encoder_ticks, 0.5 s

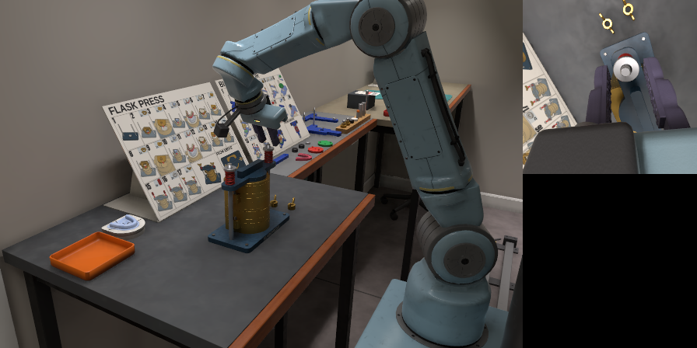R joints -23 17 -29 98 -43 84 79, 504 -77 199, -8 -44 -90, -98 18 0, 30. Torso joints 423. Camera 4 786 483, 47 -81 -35, -86 -51 0
1783,2245,1722,3161,1556,3001,2946,30,423

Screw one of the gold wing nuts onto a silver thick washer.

1850,2254,1720,3142,1616,2972,2879,27,423
